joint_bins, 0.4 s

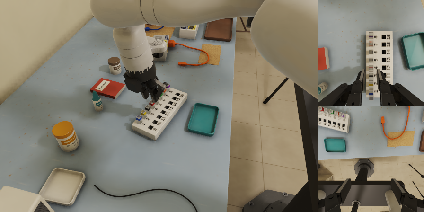R joints -4 19 -41 84 12 82 143, 435 -151 251, 0 0 -100, 0 -100 0, 85. L joints 9 57 -17 44 -1 79 85, 678 85 90, -6 -25 -97, -97 24 0, 26. Camera 482 566 547, 24 -67 -70, -95 -30 -3

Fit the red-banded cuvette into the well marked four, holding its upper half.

128 128 128 128 128 128 128 255 127 124 128 103 128 156 127 78
